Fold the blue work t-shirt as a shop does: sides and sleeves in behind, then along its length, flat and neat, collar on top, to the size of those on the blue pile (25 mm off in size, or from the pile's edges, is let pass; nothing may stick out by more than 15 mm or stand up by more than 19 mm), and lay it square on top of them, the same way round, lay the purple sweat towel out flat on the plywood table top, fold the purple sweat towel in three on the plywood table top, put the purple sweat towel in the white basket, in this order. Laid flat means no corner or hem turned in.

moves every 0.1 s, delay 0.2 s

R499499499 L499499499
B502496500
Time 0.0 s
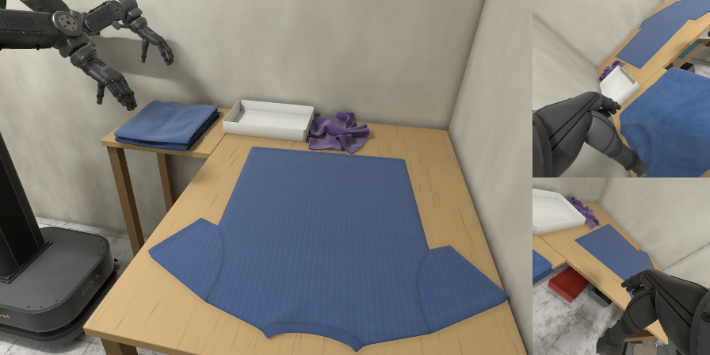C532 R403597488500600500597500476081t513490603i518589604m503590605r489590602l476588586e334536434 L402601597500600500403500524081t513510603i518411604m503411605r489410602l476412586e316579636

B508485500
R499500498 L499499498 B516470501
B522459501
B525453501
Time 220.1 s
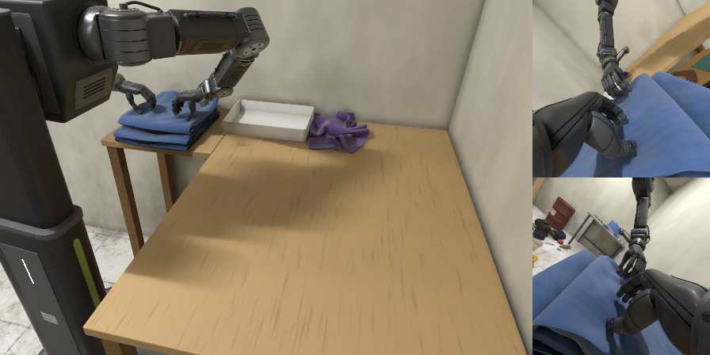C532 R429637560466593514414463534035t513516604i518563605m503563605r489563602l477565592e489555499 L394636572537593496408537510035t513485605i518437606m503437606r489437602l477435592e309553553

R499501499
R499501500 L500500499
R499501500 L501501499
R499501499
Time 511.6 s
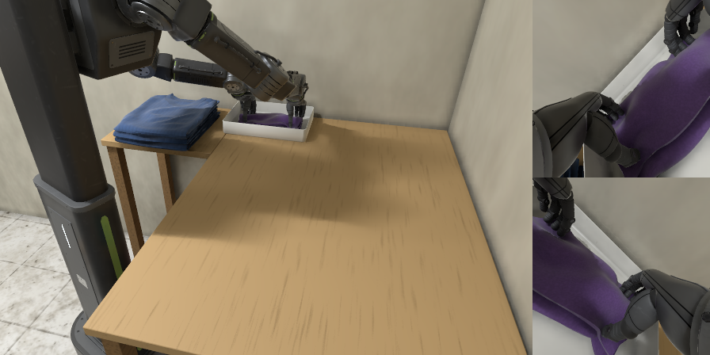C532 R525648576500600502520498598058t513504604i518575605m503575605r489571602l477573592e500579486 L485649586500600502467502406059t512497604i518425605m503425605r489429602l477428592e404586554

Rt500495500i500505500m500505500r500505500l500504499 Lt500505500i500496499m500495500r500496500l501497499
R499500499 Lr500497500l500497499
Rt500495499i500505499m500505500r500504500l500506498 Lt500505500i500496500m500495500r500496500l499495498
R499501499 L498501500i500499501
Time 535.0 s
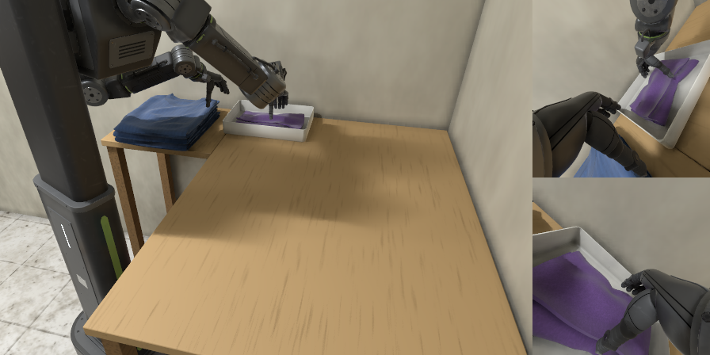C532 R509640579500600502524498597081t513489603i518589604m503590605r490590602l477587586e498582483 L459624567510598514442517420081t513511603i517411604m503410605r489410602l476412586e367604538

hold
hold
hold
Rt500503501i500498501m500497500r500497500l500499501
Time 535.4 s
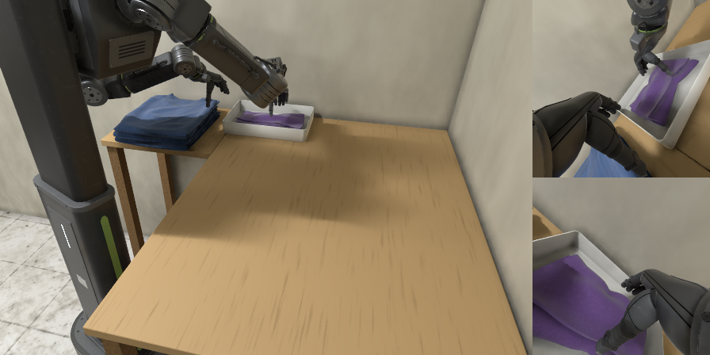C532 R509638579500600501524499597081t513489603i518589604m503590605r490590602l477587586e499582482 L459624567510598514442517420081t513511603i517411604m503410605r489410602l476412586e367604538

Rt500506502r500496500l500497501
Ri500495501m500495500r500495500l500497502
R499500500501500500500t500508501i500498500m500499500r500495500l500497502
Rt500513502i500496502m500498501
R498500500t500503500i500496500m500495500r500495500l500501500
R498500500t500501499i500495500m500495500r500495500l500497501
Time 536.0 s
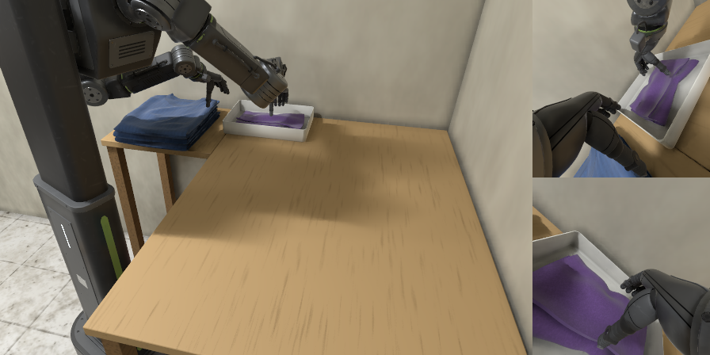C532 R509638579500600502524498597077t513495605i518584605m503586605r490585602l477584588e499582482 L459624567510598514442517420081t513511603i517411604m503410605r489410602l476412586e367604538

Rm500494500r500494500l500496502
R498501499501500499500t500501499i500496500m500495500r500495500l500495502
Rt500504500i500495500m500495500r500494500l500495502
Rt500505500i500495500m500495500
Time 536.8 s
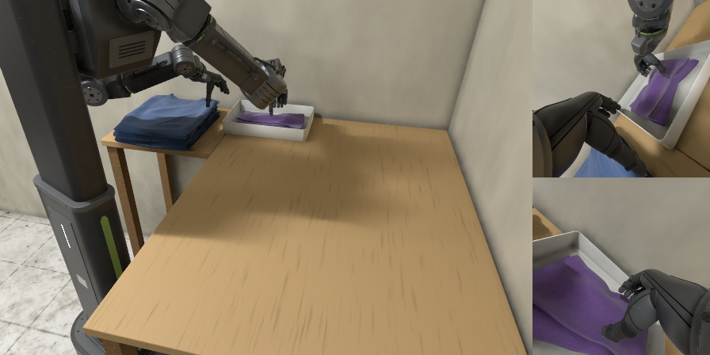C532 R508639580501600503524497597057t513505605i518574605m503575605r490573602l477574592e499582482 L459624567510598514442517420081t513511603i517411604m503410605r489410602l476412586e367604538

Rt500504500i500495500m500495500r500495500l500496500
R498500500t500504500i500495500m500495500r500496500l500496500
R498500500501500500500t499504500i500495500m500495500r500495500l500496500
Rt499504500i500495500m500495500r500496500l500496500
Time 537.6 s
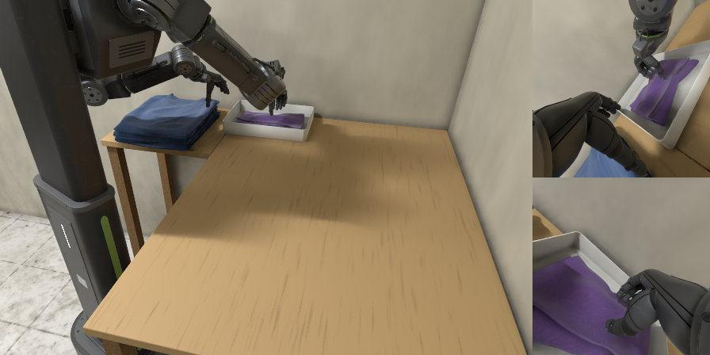C532 R508639580501600505524495597036t512514605i518562605m504563605r490562602l477564592e498583482 L459624567510598514442517420081t513511603i517411604m503410605r489410602l476412586e367604538

R499500500501500499500t500501500m500499500
Rt501507498i500495499m500498499
Rt500502500i500499500m499500500
R499499499500500500500i500501500m499500500
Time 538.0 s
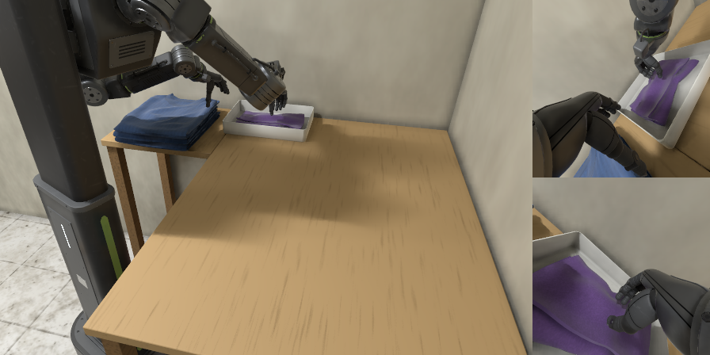C532 R508640580501600505524495597027t513519605i517558605m504558605r490559602l477560592e498583482 L459624567510598514442517420081t513511603i517411604m503410605r489410602l476412586e367604538

Rm500501501
Ri500501500
Rm501500500
R499502499
R499508499
R498513499t500498500i500502500m500502500r500502500l500502500
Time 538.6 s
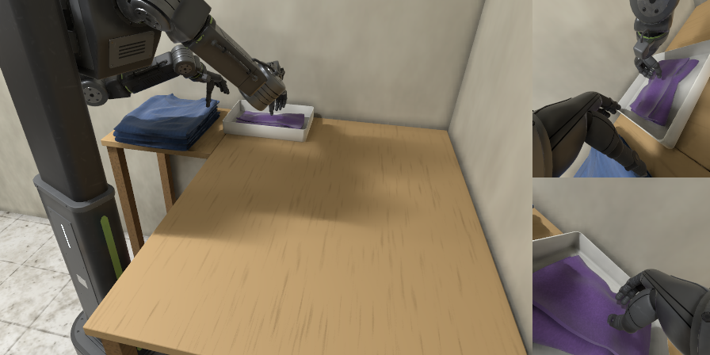C532 R508640580501600505524495597025t513521605i518558605m503558606r490559602l477560592e498583482 L459624567510598514442517420081t513511603i517411604m503410605r489410602l476412586e367604538

R499516499
R499516499t500496500i500504500m500504500r500504500l500504500
R499515499
R499513500t500496500i500505500m500504500r500504500l500504500
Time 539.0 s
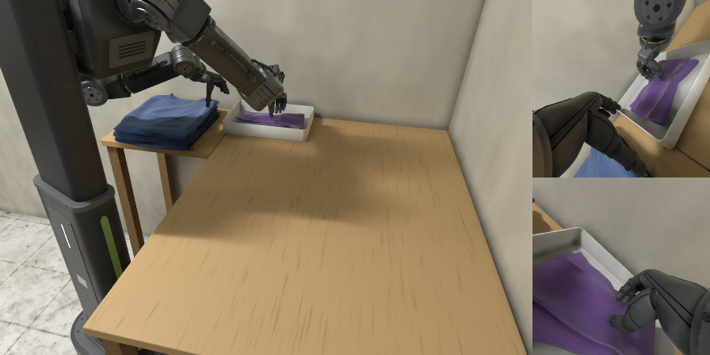C532 R508643580501600505524495597027t513519605i518559605m504559605r490560602l477561592e497584482 L459624567510598514442517420081t513511603i517411604m503410605r489410602l476412586e367604538

R499511499t500497500
R499508499t500495500i500505500m500505500r500504500l500504500
R498506499t500494500i500505500m500505500
Rt500492500i500506500m499506500r500504500l500504500
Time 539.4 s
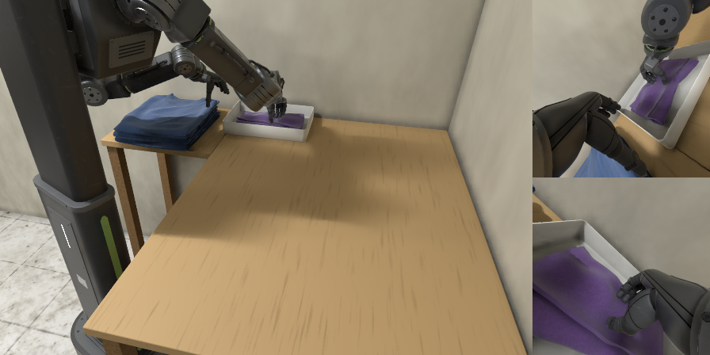C532 R508648580501600505524495597034t513517604i517563605m504563605r490564602l477566592e495585484 L459624567510598514442517420081t513511603i517411604m503410605r489410602l476412586e367604538

R499504499t500489500i500507500m499508500r499505500l500503500
Rt501488500i501507500m499508500r499506500l500503500
R499503498499500500500t501486500i501508500m500509501r499507500l500503500
Rt501485500i501508500m500508501r500506501l500503500
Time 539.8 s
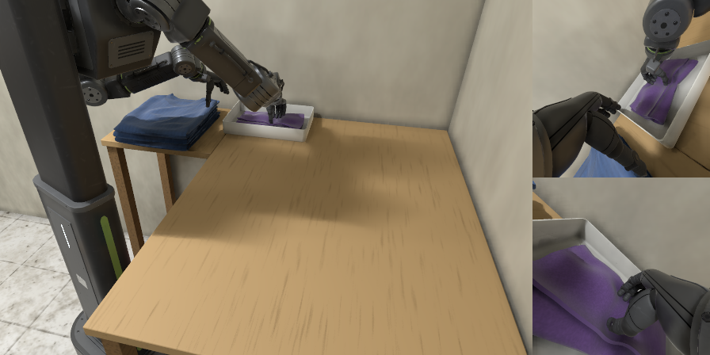C532 R508649580501600506524494597039t512516604i517567605m503566604r490567602l477570592e494585484 L459624567510598514442517420081t513511603i517411604m503410605r489410602l476412586e368604538

Rt501482500i500509500m500509501r500507500l500501500
R499503497t502482499l500503499
Rt502481498i500506500m500508500r500506500l500504499
R499503497t502483498i500506500m501507500
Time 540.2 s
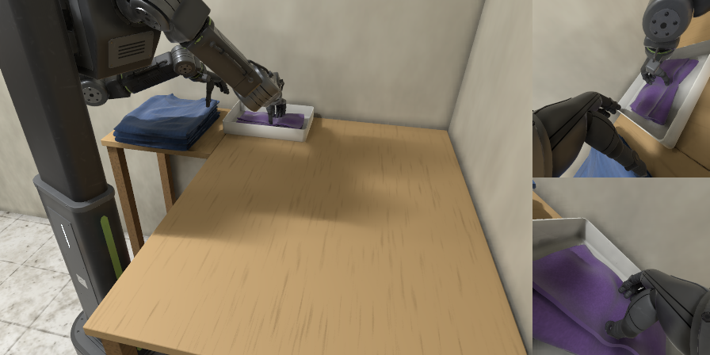C532 R508649580502600505524495597053t512509604i518575605m503574605r489574602l477573592e494585484 L459624567510598514442517420081t513511603i517411604m503410605r489410602l476412586e368604538

R499503497t501487498i500504500r500501500l500503499
Rt501490498i500501500m500502500r500502500l500504498
R499502497500500500500t500501500i500498500r500499500l500502499
Rt500501500r500501500l499503499
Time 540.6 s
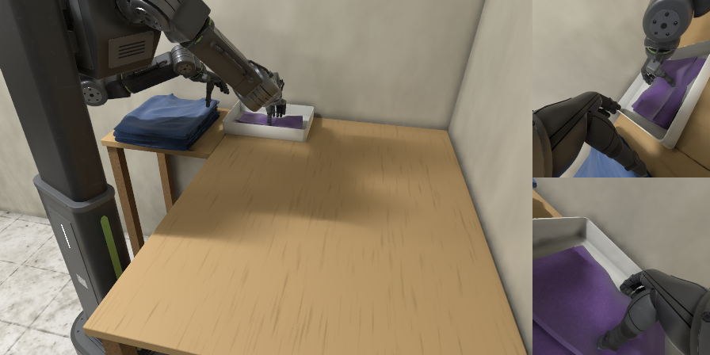C532 R507649580501600504524495597079t513491603i518583605m504583605r489580602l477578591e494585484 L459624567510598514442517420081t513511603i517411604m503410605r489410602l476412586e367604538

Rt500505501i500500501r500501500l499504499
R499501498500500500500t499504502i500504500m500502500r500505500l499506497
Rt499504502r500505500l500506497
Rt499502501i500505499m500504500r500506500l500506497
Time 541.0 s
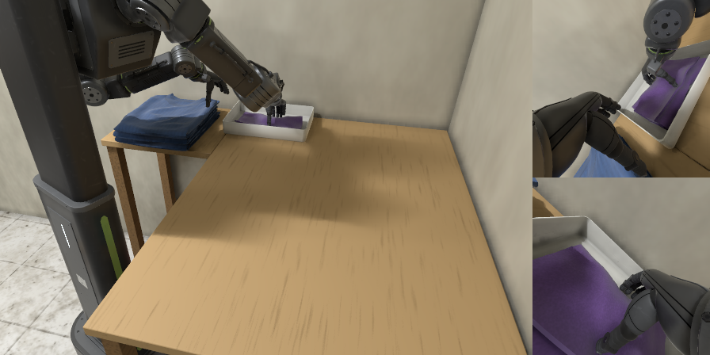C532 R507649579501600504524496597080t513489602i518581605m503583605r489580602l477579590e494585484 L459624567510598514442517420081t513511603i517411604m503410605r489410602l476412586e367604538

R499502498500500500500t499502501
Rt499500500i500504499m500504500r500505500l499505497
hold
Rt500499500
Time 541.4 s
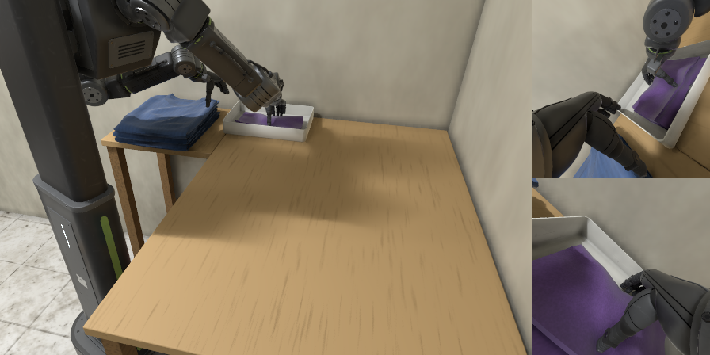C532 R507649579501600503524497597081t513491604i518587605m503587605r489587602l477585587e494585484 L459624567510598514442517420081t513511603i517411604m503410605r489410602l476412586e368604538

hold
Rt500498499
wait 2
R499501498
R499500498
R499497498
R500493498
R500489498t500501501
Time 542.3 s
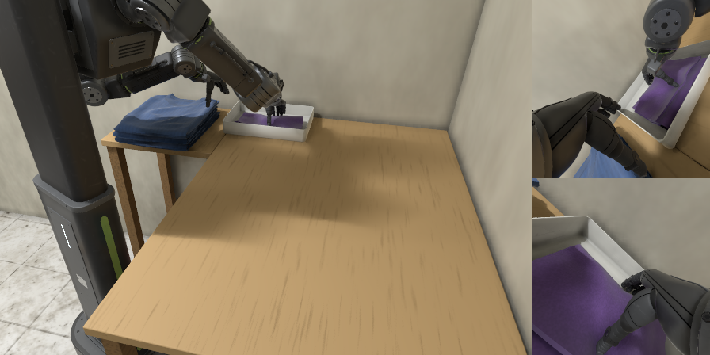C532 R507650579501600503524497597081t512489603i518589604m503589605r489590602l477585587e494585484 L459624567510598514442517420081t513511603i517411604m503410605r489410602l476412586e367604538

R500485499
R499483499
R499481500500500500500
R499480500
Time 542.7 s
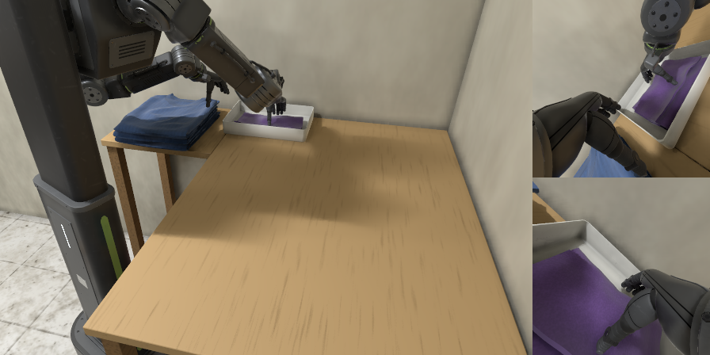C532 R507646579501600503524497597081t512490603i518589604m503589605r489590602l477586587e496585482 L459624567510598514442517420081t513511603i517411604m503410605r489410602l476412586e367604538

R499480499
R500480498
R500481496501501500500
R500482495
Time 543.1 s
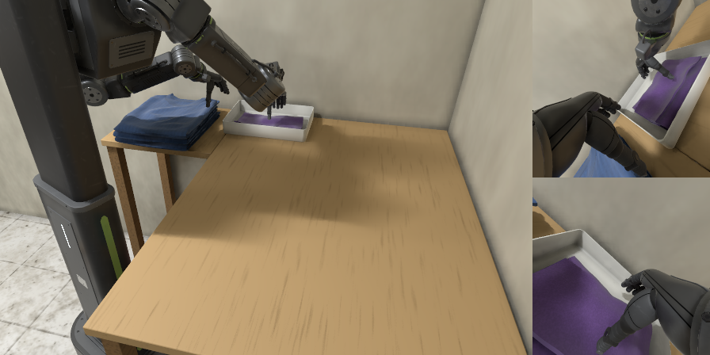C532 R507640579501600503524497597081t512490603i518589604m503589605r489590602l477586587e498584481 L459624567510598514442517420081t513511603i517411604m503410605r489410602l476412586e367604538

R501483492502501500500e509496490
R503484491502501499500
R503486490
R503488489501501500500
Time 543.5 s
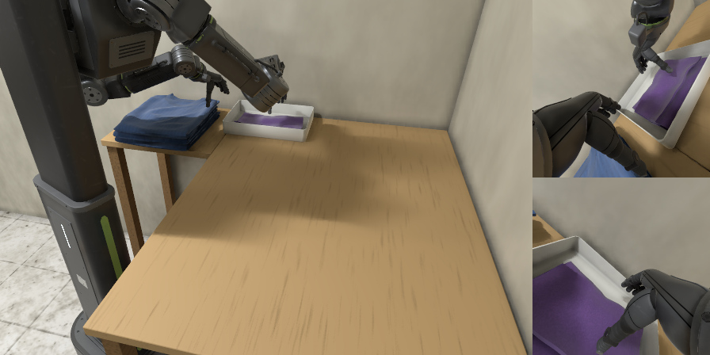C532 R508634577501600505525495597081t512490603i518589604m503589605r489590602l477586587e500583478 L459624567510598514442517420081t513511603i517411604m503410605r489410602l476412586e367604538

R503490489501501500500
R503491491501501500500
R502493493
hold
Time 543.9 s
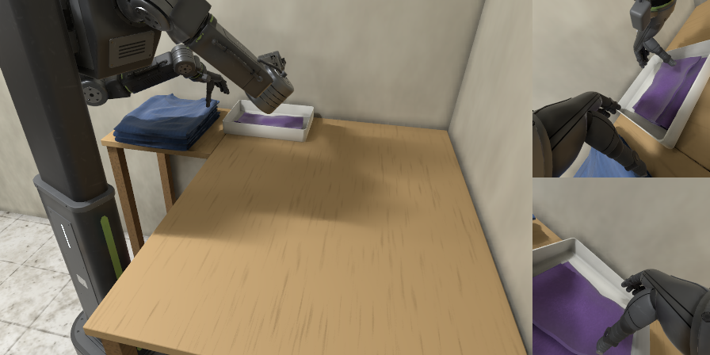C532 R509630574502600506526493596081t512490603i518589604m503589605r489590602l477586587e503582474 L459624567510598514442517420081t513511603i517411604m503410605r489410602l476412586e367604538

hold
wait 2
R499496499 L499496499
R499490499e500491501 L499490499e501491501
R499481499e500482501 L499481499e501482501
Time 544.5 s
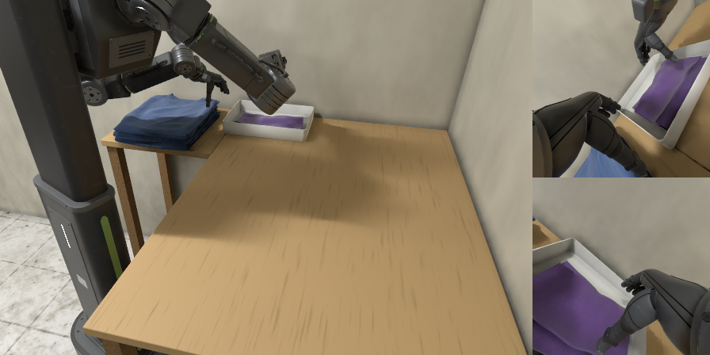C532 R510629573502600507527493596081t512490603i518589604m503589605r489590602l477586587e503582472 L459624567510598514442517420081t513511603i517411604m503410605r489410602l476412586e367604538

R499472499e501474501 L499472500e502474501
R499467499e501471501 L499467500e503472501
R499467499e501471501 L499467500e503472501
R499470500e500472501 L499471499e502472501
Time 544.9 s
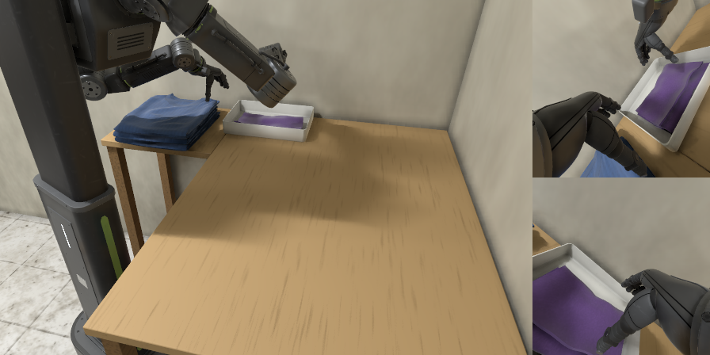C532 R510623572502600507527493596081t512490603i518589604m503589605r489590602l477586587e504577472 L459617567510598514442517420081t513511603i517411604m503410605r489410602l476412586e368599539

R499471500e500472501 L499472499e501473501
R499473500e500473501 L499474499e501473500
R499473499e500473501 L499473500e501473500
R499477499e499474501 L499477500e500473500
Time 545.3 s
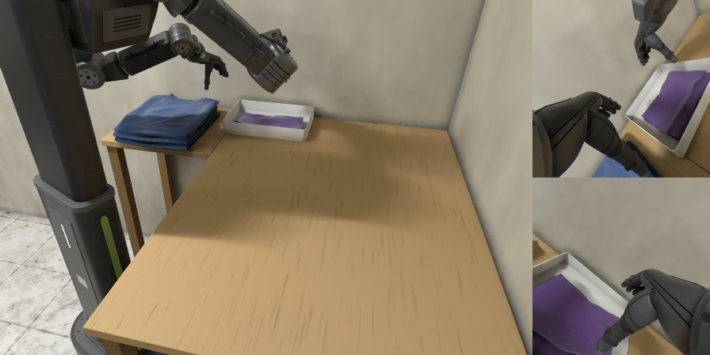C532 R510613572502600507527493596081t512490603i518589604m503589605r489590602l477586587e504568472 L459607567510598514442517420081t513511603i517411604m503410605r489410602l476412586e368590539

R499484499e498479501 L499484500e499478500
hold
hold
hold
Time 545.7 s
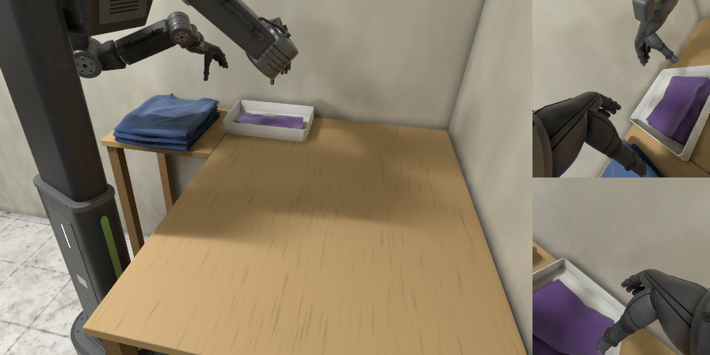C532 R510606572502600507527493596081t512490603i518589604m503589605r489590602l477586587e504559472 L459600567510598514442517420081t513511603i517411604m503410605r489410602l476412586e368582539

hold
R497498495501501500500 L497498497
R495497490501502499500 L495498494
R492497485502503499500 L492498491
R490497482502503499500 L490498489501500499500e492503488
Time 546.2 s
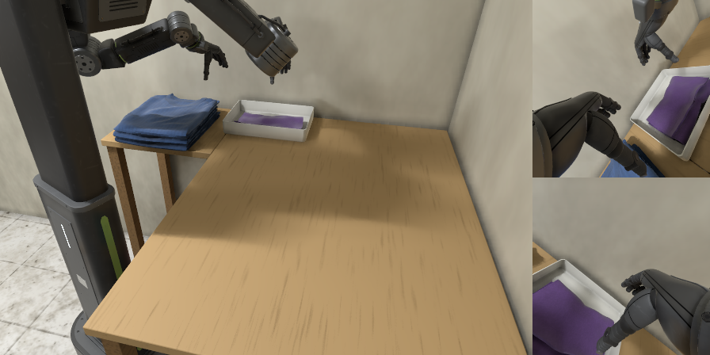C532 R510606572502600507527493596081t512490603i518589604m503589605r489590602l477586587e504558472 L459600567510598514442517420081t513511603i517411604m503410605r489410602l476412586e367580538

R488497479502503499500 L489498488e491504483
R487497477502503499500 L488498487501501499500e490504480
R486497474503504499500 L487498485501501499500
R484496472503505499500 L486498484502501499500
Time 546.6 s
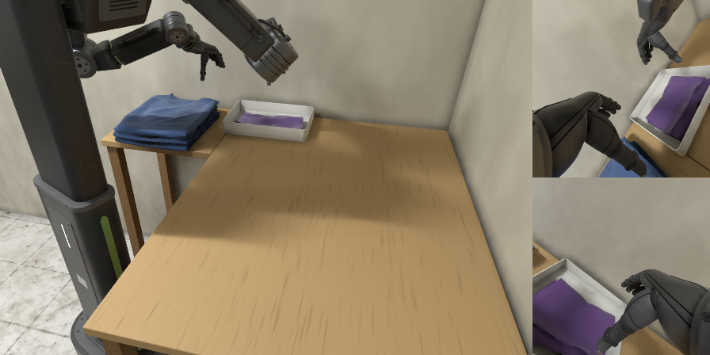C532 R507605567503600509530490595081t512490603i518589604m503589605r489590602l477586587e503560466 L457600564511598515442518420081t513511603i517411604m503410605r489410602l476412586e365581535

R483496470503505499500 L485498483e485502482
R482496469503505499500 L484498483502500499500e485502475
R482496468503505499500 L483498482e484501475
R482496466503505498500 L483498481502501499500e482500479
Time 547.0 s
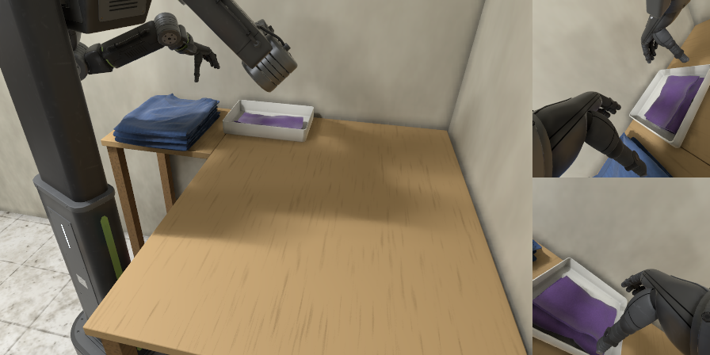C532 R502604558505599512535487593081t512490603i518589604m503589605r489590602l477586587e502562456 L452599559512598516442520421081t513511603i517411604m503410605r489410602l476412586e360582530

R481496466503505498500 L483498481502501499500e482499477
R482496466504505498500 L483498481e482499473
R481496467504505499500 L482498482501500499500e482498474
R482496467503505499500 L483498482501501499500e481496478
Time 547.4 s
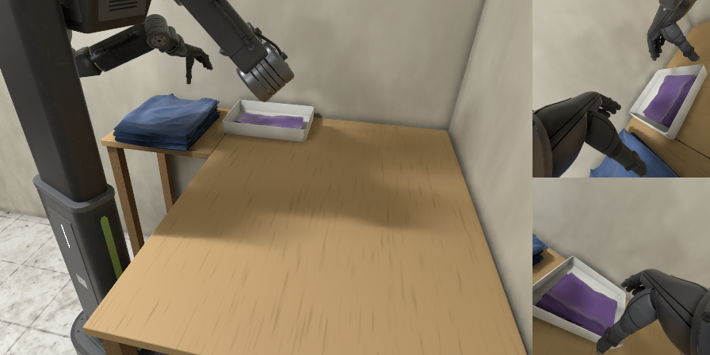C532 R496603548508598516540482590081t512490603i518589604m503589605r489590602l477586587e500564446 L447599554514597518441523422081t513511603i517411604m503410605r489410602l476412586e354582522

R482496469503505499500 L484498482502501499500e482495477
R483497470503505499500 L484498483502501499500e483494473
R484497472503505499500 L485498484e484494475
R485497474502505499500 L486498485501500499500
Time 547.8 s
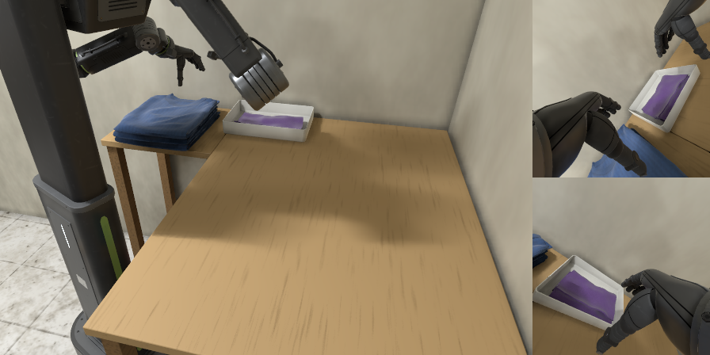C532 R491601537510598519545478587081t512490603i518589604m503589605r489590602l477586587e497564435 L442598548515597519441524423081t513511603i517411604m503410605r489410602l476412586e348581514

R487497477502504498500 L488498487501500499500
R488498479502503499500 L489499488501500499500
R490498482502503499500 L490499490
R491498485 L492499492e491495488
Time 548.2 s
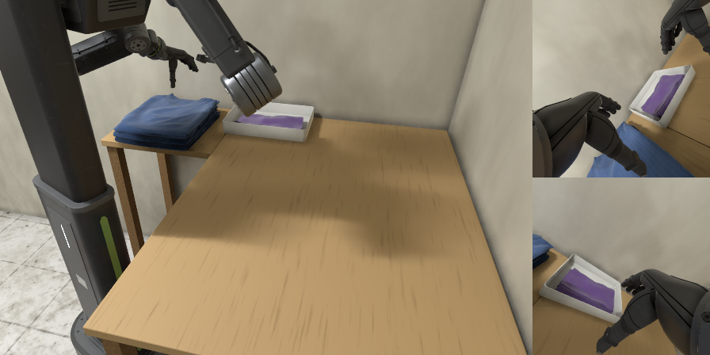C532 R486600528513597522549474583081t512490603i518589604m503589605r489590602l477586587e493564427 L437597543516596521441526424081t513511603i517411604m503410605r489410602l476412586e343579507

L494500495e494496489
R496499495
hold
hold
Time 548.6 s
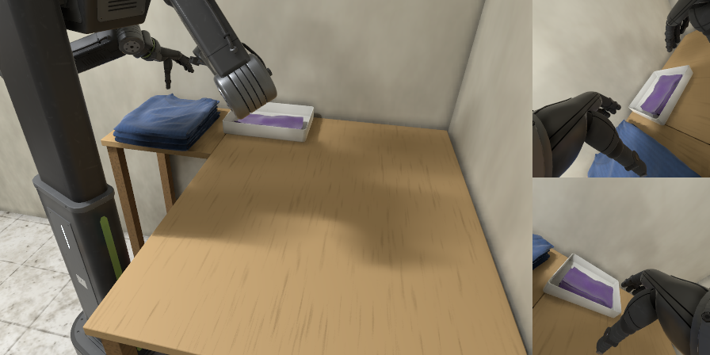C532 R483600523514596524551472581081t512490603i518589604m503589605r489590602l477586587e491563423 L435597540517596521441527424081t513511603i517411604m503410605r489410602l476412586e340577503

hold
hold
hold
R500500500
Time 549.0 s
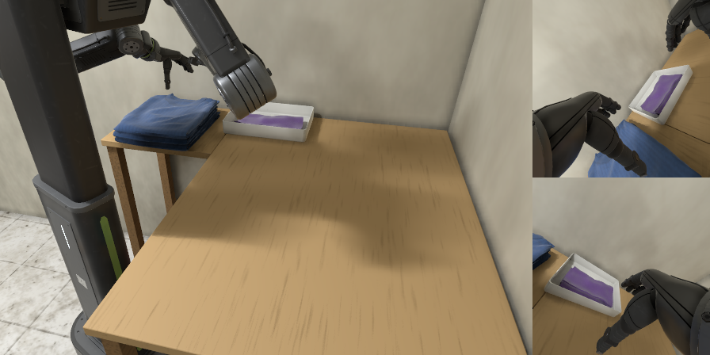C532 R483600523514596523551473582081t512490603i518589604m503589605r489590602l477586587e491563422 L434597540517596521441527424081t513511603i517411604m503410605r489410602l476412586e339577503

R500500501
hold
hold
R499500500
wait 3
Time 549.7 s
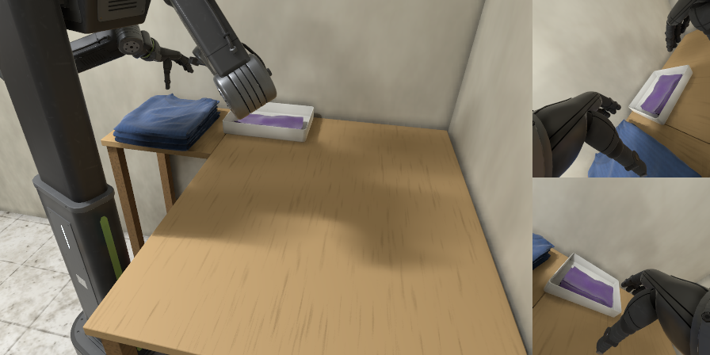C532 R483600523514596523551473582081t512490603i518589604m503589605r489590602l477586587e491563422 L434597540517596521441527424081t513511603i517411604m503410605r489410602l476412586e340577503

hold
hold
hold
hold
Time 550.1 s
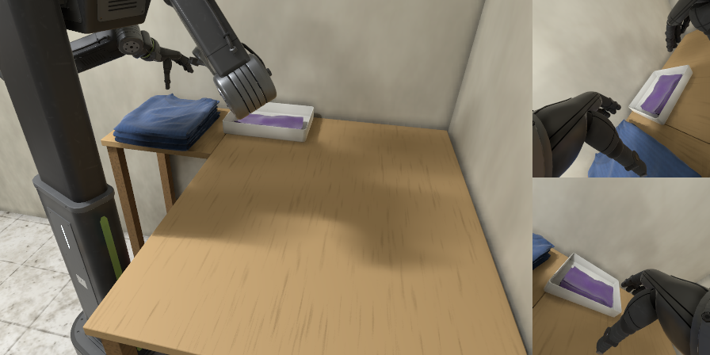C532 R483600523514596523551473582081t512490603i518589604m503589605r489590602l477586587e491563422 L434597540517596521441527424081t513511603i517411604m503410605r489410602l476412586e340577503

hold
hold
hold
hold
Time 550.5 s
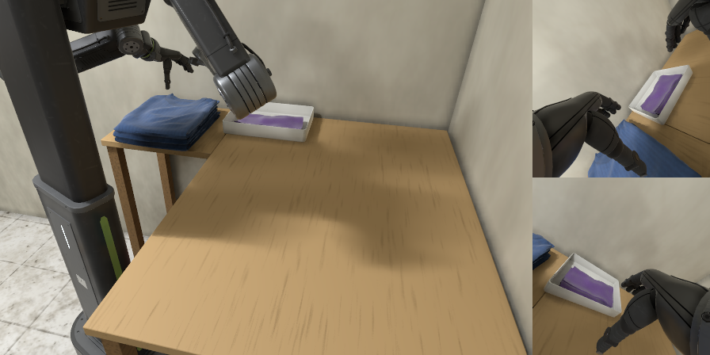C532 R483600523514596523551473582081t512490603i518589604m503589605r489590602l477586587e491563422 L434597540517596521441527424081t513511603i517411604m503410605r489410602l476412586e340577503

done
